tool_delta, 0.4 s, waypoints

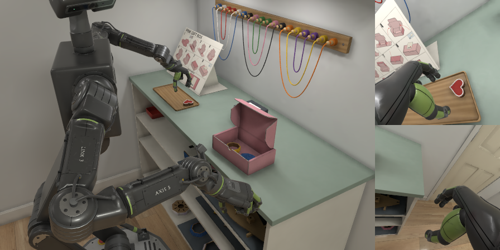R 131 690 694, 10 98 18, 99 -10 2, 62, tips 15 8 124, 24 85 126, 7 85 126, -10 41 66, -21 39 60. L -42 693 1550, 1 100 0, -73 1 -68, 65, tips 15 -7 124, 24 -87 125, 7 -87 125, -10 -40 66, -22 -39 60. Base. Camera 1614, -1 51 86, 100 2 0

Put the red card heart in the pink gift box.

R500501501500500500501t500500500i500500500m500500500l500500500 L520489576500500474501t500500500r500500500l500500500 B500500500
